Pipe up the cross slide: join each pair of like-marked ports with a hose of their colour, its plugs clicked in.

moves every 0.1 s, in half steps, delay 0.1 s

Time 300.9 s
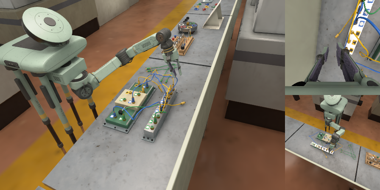C539 R540672501530594483409533526024e455660550

R511544488528526503500
R509544487527526505500
R509544487527526505500
R511544488527526505500
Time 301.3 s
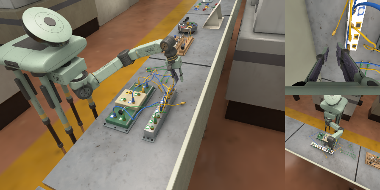C539 R542681499525597497416523549024e459660544

R513544484528526508500
R514542482528526508500
R518540478527528509500
R522536475527528509500
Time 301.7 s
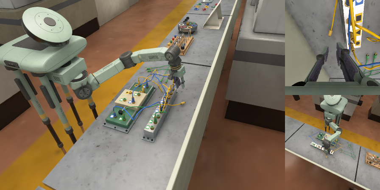C539 R545689496522597511425509566024e462660538

R524536472526526511500
R520538474526526511500
R515540481525526513500
R510544485523524512500
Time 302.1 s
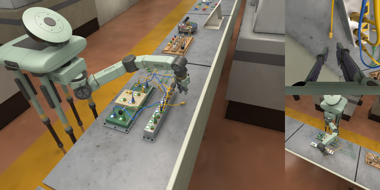C539 R550699490517595527442487581024e468661522

R503546490520520510500
R497544496512512506500
R498526499504506505500
R500510500
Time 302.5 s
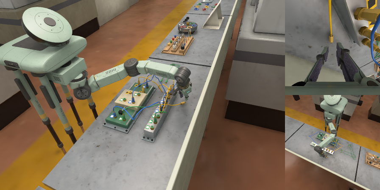C539 R550707488514592536454474585024e470664519

hold
hold
R495520502501500498500
R489540503
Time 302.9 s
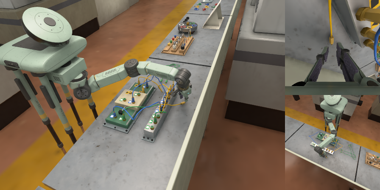C539 R550708488514592536455473585024e470664518

R490542506e494508524
R493532505e496502516
R495520502e497502510
R496514500
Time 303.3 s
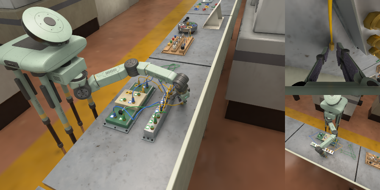C539 R548716489515592537454473585024e470666523

R500506500
R500502500
R500500500
R500500500500500500476
hold
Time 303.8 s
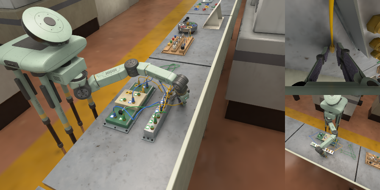C539 R548718489514592537454473585024e470667523

hold
hold
hold
hold
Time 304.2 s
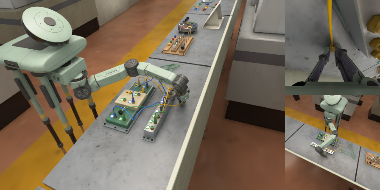C539 R548718489514592537454473585014e470667523

hold
hold
hold
hold
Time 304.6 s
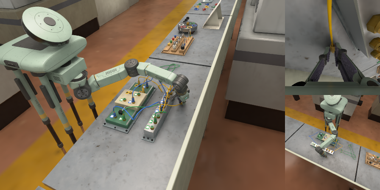C539 R548718489514592537454473585013e470667523

R497476501498500499500
R495448502496498500500
R488422505484492501500
R482408509473486504500
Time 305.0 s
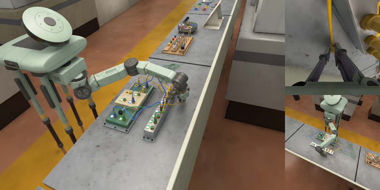C539 R548713489515592536454474585013e469664524

R475398514468484506500
R468396513468482506500
R462400512469482507500
R457402514469482508500
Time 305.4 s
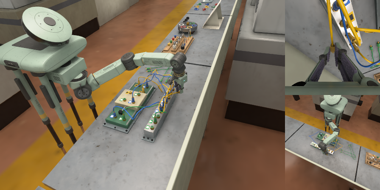C539 R541689492508599513444493582013e464654531

R449406516468482510500
R439412518467482512500
R425428519468482513500
R412440522468482513500e451488573
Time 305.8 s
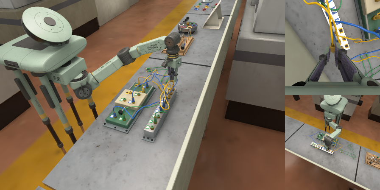C539 R530669495501599490433508574013e457650540

R408446522468484515500e444490577
R405446523467484516500
R403454522467484519500
R400466523469484520500
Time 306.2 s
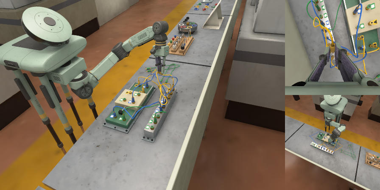C539 R512658499496595470424516563013e448649553

R396480523469484520500e425524578
R393494523469484520500e411524580
R390506524468486522500e408540578
R393516523468488522500e413562572
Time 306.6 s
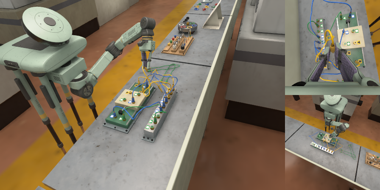C539 R490653504489585449415518549013e432654570

R404536520470488523500e419582564
R415558517472488524500e422594554
R437582512472490524500e431604541
R460596508473492522500
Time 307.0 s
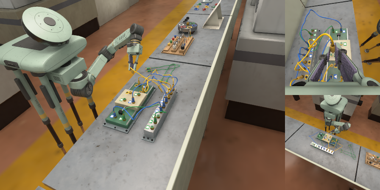C539 R469660509483570431408514536013e414669584

R478596504476492521500
R489586503482494518500
R495568502489496512500e478562500
R498552499495498506500e482538500
